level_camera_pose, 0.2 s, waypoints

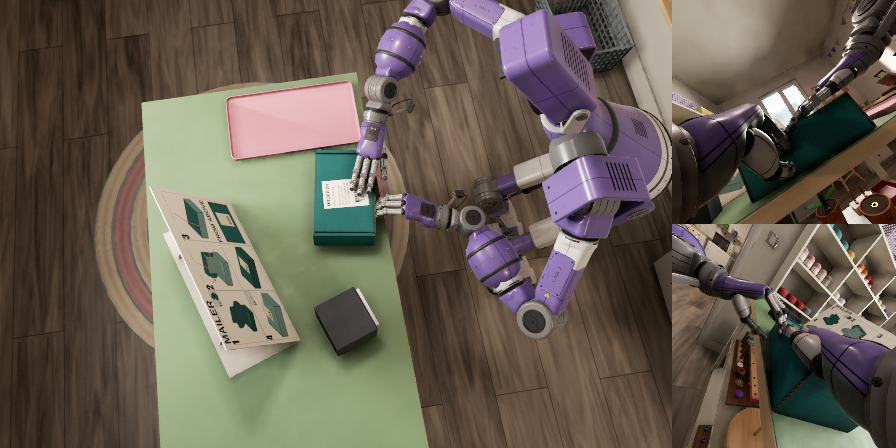R 60 1615 765, -10 92 -38, -22 -39 -89, 30, tips 56 104 74, 26 142 98, 4 154 101, -17 145 98. L 90 1597 657, -84 53 12, 53 85 -7, 20, tips 15 -29 124, 21 -65 126, 4 -63 125, -12 -64 122. Base. Camera 2435, -2 93 36, 100 2 0
R515904441490592462478461411030t500500500i500500500m500500500r500500500 L523899414416553512553585493020t500500500i500500500m500500500r500500500 B500500500

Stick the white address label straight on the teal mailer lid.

R516905442492593465478464409026i504496504m501497504r502495506 L522899414416553512553585493021m500495502
